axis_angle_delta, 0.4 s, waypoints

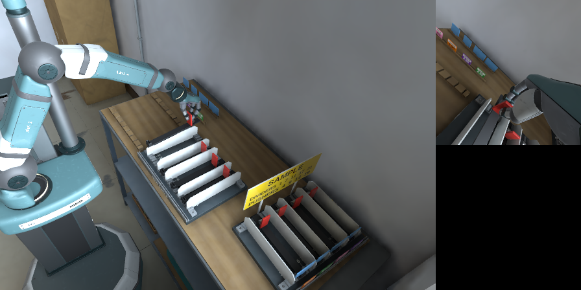R 54 600 179, 2 -4 -100, -2 100 -4, 1, tips 15 38 124, 24 53 125, 6 54 125. Base. Camera 813 112 948, -53 46 -72, 59 80 7

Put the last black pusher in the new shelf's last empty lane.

position: -0.1 0.0 0.0; rotation: -0.69 -0.58 0.43 0.1; gripper: 0.0; thumb: 0.2 1.7 -0.6; index: -0.2 -0.8 -0.3; middle: -0.1 -0.7 -0.4
base: 3.6 0.0 0.1
